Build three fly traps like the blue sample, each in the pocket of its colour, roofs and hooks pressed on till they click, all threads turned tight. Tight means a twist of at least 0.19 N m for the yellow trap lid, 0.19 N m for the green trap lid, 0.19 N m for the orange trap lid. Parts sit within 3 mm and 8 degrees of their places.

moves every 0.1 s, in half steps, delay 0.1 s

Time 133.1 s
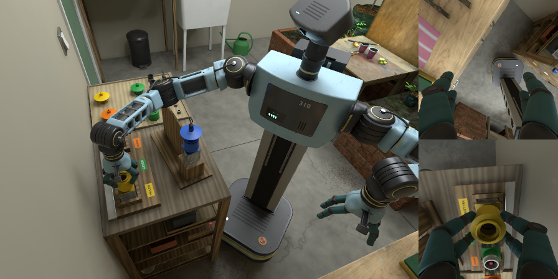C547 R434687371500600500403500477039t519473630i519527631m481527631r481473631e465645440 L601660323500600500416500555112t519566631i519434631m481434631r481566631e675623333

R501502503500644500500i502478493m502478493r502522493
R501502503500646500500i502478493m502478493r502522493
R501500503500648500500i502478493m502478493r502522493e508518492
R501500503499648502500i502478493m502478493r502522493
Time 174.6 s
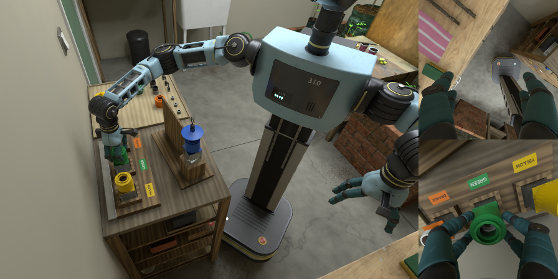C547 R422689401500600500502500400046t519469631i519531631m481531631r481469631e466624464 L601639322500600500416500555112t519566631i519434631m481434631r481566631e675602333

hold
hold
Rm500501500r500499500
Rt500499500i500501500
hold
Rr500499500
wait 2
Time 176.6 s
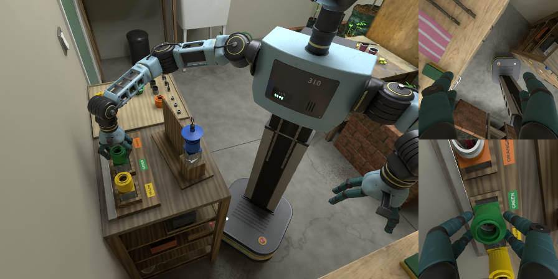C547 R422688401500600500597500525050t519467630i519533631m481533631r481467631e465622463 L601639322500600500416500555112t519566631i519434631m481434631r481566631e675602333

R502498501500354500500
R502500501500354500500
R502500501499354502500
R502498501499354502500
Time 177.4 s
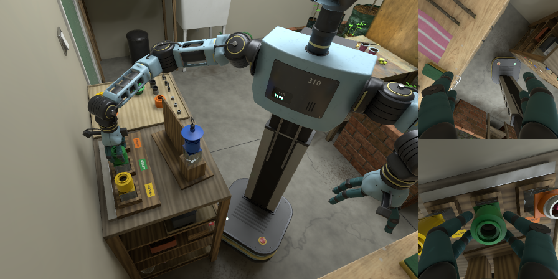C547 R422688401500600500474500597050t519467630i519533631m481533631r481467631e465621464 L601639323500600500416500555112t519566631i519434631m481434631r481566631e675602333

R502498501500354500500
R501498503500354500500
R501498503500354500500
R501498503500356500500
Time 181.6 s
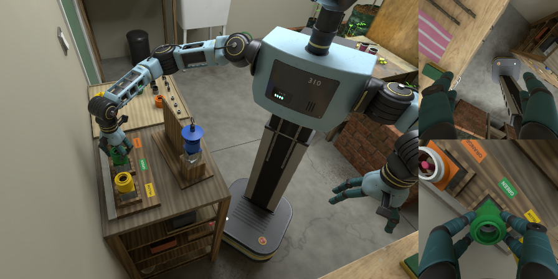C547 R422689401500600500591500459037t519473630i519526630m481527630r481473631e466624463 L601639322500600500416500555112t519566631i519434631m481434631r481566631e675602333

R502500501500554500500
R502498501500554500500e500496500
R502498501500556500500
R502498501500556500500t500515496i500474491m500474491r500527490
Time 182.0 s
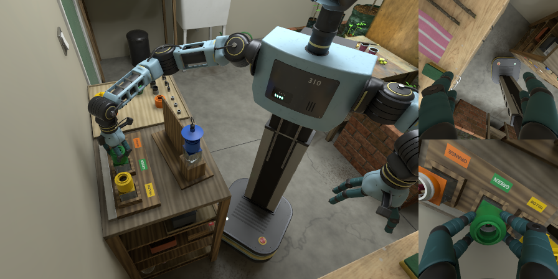C547 R422689401500600500575500434037t519473630i519526630m481527630r481473631e466624463 L601639323500600500416500555112t519566631i519434631m481434631r481566631e675602333

R502498501500550500500
R502498501500494500500
hold
hold
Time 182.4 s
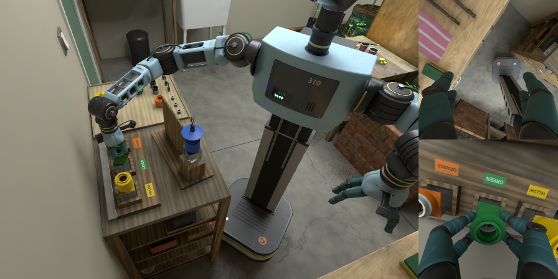C547 R422689401500600500559500419037t519473630i519526630m481527630r481473631e466624463 L601639323500600500416500555112t519566631i519434631m481434631r481566631e675602333

hold
hold
Rt499512497i500480493m500479493r500522493
Rt500504499i500493498m500493498r500507498
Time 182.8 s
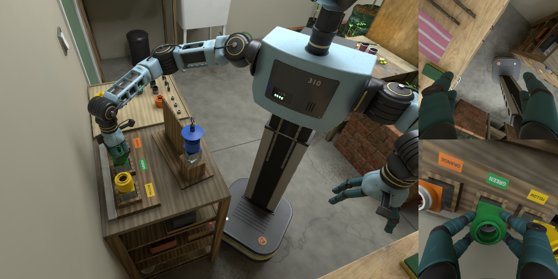C547 R422689401500600500567500425039t520473630i519527630m481527630r481472631e466624463 L601639323500600500416500555112t519566631i519434631m481434631r481566631e675602333

Rt500499500i500501500m500501500r500499500
Rt500497500i500503500m500503500r500497500
Rt500495500i500505500m500505500r500495500
Rt499494500i500506500m500506500r500494500
Rt499494501i500506500m500506500
Rt499497501i500503500m500503500r500498500
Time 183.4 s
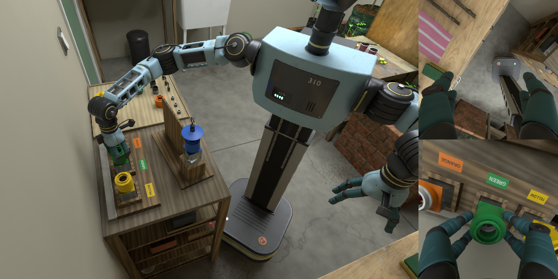C547 R422689401500600500567500425050t519467630i519532630m481533630r481467631e466624463 L601639322500600500416500555112t519566631i519434631m481434631r481566631e675602333

R502494501i500501501m500501501
R504470502
R503444503t500501500
R502430510
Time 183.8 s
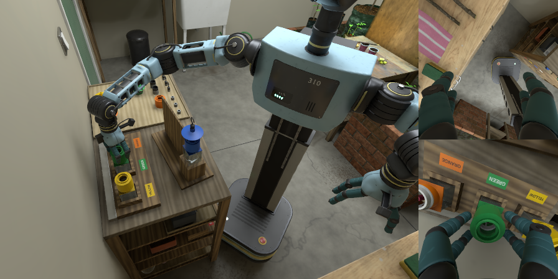C547 R422687401500600500567500425054t518465631i519535631m481535631r481465631e466623463 L601639322500600500416500555112t519566631i519434631m481434631r481566631e675602333

R500434522500498500500t500499500i500502500m500501500r500499500
R498450551
R495468585500496500500
R496486615500496500500m500501500
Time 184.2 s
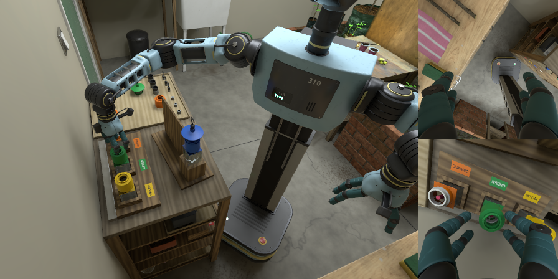C547 R422678405500600500567500426055t518464631i519536631m481535631r481465631e465619467 L601639322500600500416500555112t519566631i519434631m481434631r481566631e675602333

R497500633500494500500
R501512643500494500500
R505518645500494500500
R509522645501494498500
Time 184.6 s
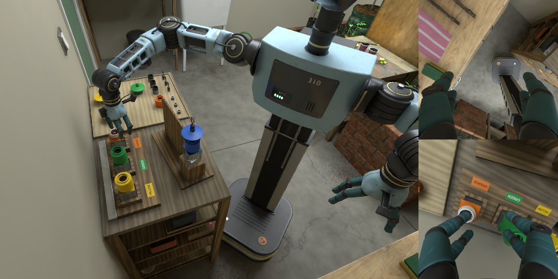C547 R421678425500600500569500428056t518464631i519536631m481536631r481465631e469606480 L601639323500600500416500555112t519566631i519434631m481434631r481566631e675602333

R514524644501494498500
R517526643500494500500
R522526645500494500500
R525526644500494500500
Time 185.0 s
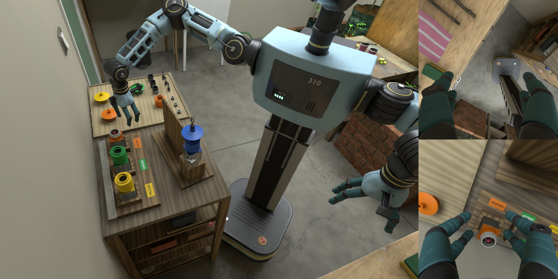C547 R423683447500600500572500431056t518464631i519536631m481536631r481465631e475591488 L601639322500600500416500555112t519566631i519434631m481434631r481566631e675602333

R531526645502494501500e539460531
R534526642502494501500
R539528642502494501500
R544528639
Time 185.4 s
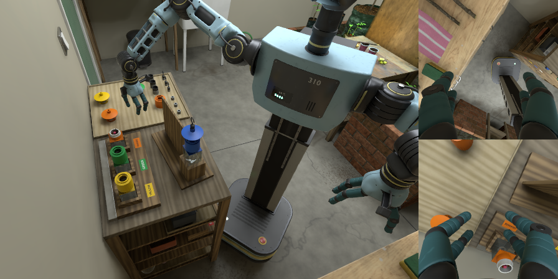C547 R428687469500600499574500433056t518464631i519536631m481536631r481465631e481584493 L601639323500600500416500555112t519566631i519434631m481434631r481566631e675602333

R549528639500494500500
R552530636
R555532633502494501500e536502532
R555534624
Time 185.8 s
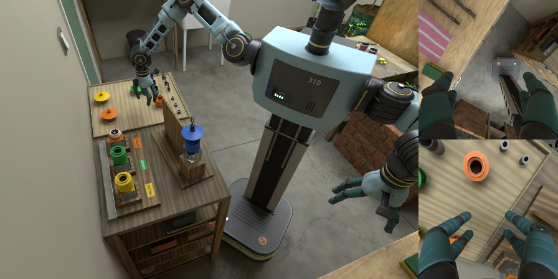C547 R435692491500600499576499435056t518464631i519536631m481536631r481465631e487581497 L601639323500600500416500555112t519566631i519434631m481434631r481566631e675602333

R554534611502496501500
R544530587
R534526564501496498500
R524522542
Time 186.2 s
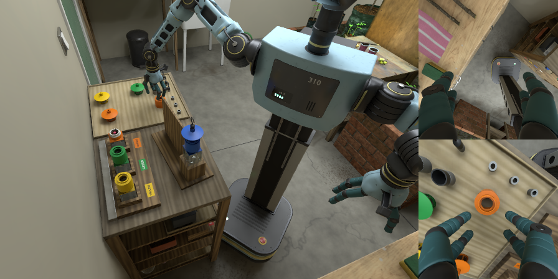C547 R443697507499600499578500437056t518464631i519536631m481536631r481465631e492583502 L601639323500600500416500555112t519566631i519434631m481434631r481566631e674602333

R515520526
R509518515
R506516507
hold
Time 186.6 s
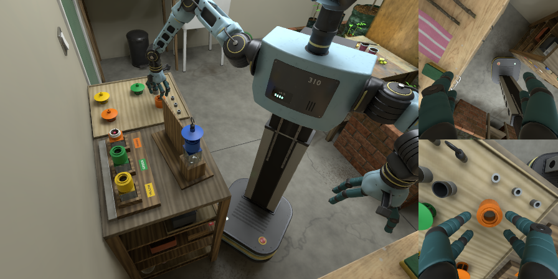C547 R445701512500600499578500438056t518464631i519536631m481536631r481465631e492586503 L601639323500600500416500555112t519566631i519434631m481434631r481566631e674602333

hold
hold
hold
R503520499
R505542498
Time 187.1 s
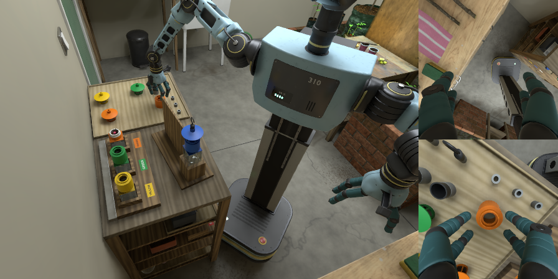C547 R445702512500600500578500438056t518464631i519536631m481536631r481465631e492587503 L601639323500600500416500555112t519566631i519434631m481434631r481566631e674602333

R505554498
R504552500t500505501i500495500m500495500r500505501
R503538499
R502522501t500505500i500495500m500495500r500505500
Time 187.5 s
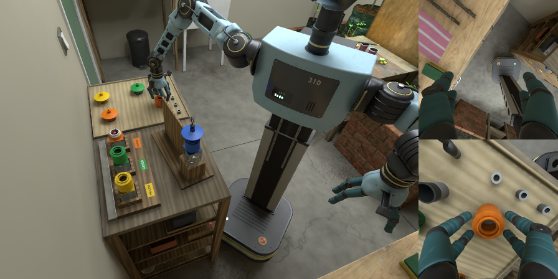C547 R445710511500600499578499438052t518466631i519534631m481534631r481467631e489591502 L601639323500600500416500555112t519566631i519434631m481434631r481566631e675602333

Rt500505500i500495500m500495500r500505500
Rt500505500i500495500m500495500r500504500
Rt500508498i500487497m500487497r500513497
Rt500519494i500471490m500471490r500529490
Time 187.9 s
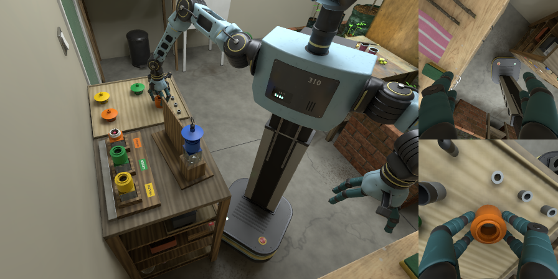C547 R445711512500600500578500438043t518471632i519530631m481530631r481471631e488593502 L601639323500600500416500555112t519566631i519434631m481434631r481566631e674602333

Rt500527490i500460482m500460482r500540482
Rt500522492i500465486m500465486r500534486
Rt500518494i500470489m500470489r500529489
Rt499515495i500474491m500474491r500525491
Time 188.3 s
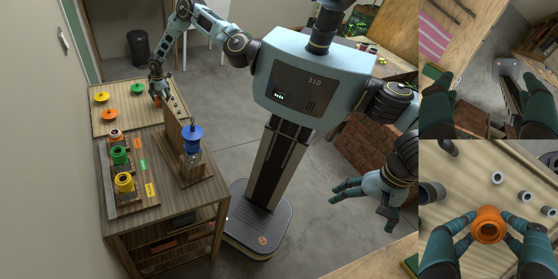C547 R445712512500600500578500438038t519474630i519528631m481527631r481474631e488593502 L601639323500600500416500555112t519566631i519434631m481434631r481566631e674602333

Rt499514496i500476492m500476492r500523492
Rt499513497i500478493m500478493r500521493
R501496498500498500500t499512497i500479494m500479494r500520494
R498480490500484500500
R492462477500466500500e517476507
R483450456499444502500e517468505
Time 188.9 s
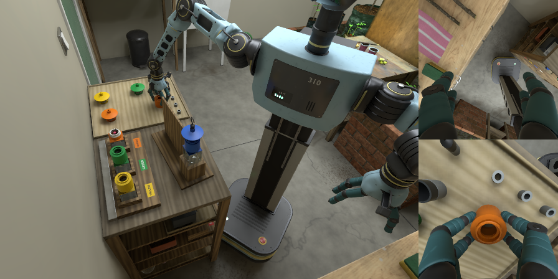C547 R445710511500600500581499441039t519473630i519528631m481528631r481473631e488593502 L601639323500600500416500555112t519566631i519434631m481434631r481566631e674602333

R475444435499426502500e514472503
R468446420500410500500e507478499
R465448412500400500500
R462452409500390500500
